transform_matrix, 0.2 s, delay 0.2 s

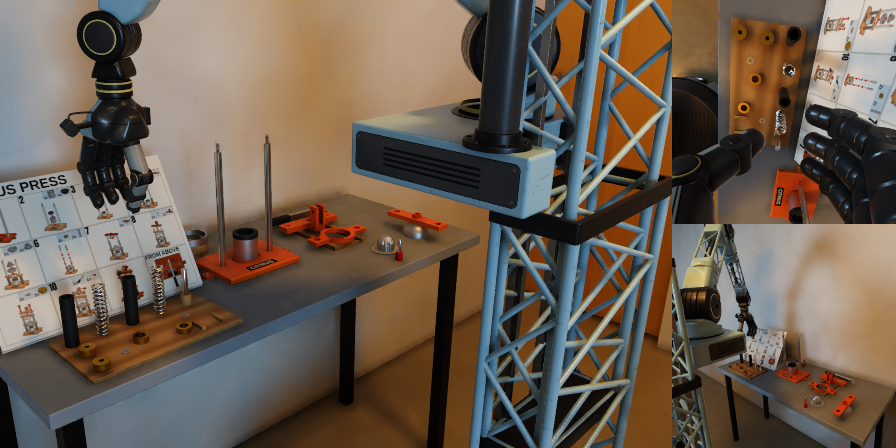R 560 415 264, 3 1 -100, 100 9 3, 38, tips 0 -32 176, 30 29 178, 0 30 178, -30 30 178. Base. Camera -520 963 629, 66 -67 -34, -71 -71 1
matrix: -0.091 0.995 0.028 0.560 0.996 0.091 0.008 0.415 0.005 0.028 -1.000 0.264; gripper: 0.038; thumb: 0.000 -0.032 0.176; index: 0.030 0.029 0.178; middle: 0.000 0.030 0.178; ring: -0.030 0.030 0.178
base: 0.000 0.000 0.000

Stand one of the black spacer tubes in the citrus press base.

matrix: -0.091 0.995 0.037 0.561 0.996 0.090 0.007 0.415 0.004 0.037 -0.999 0.167; index: 0.030 0.028 0.178; ring: -0.030 0.029 0.178
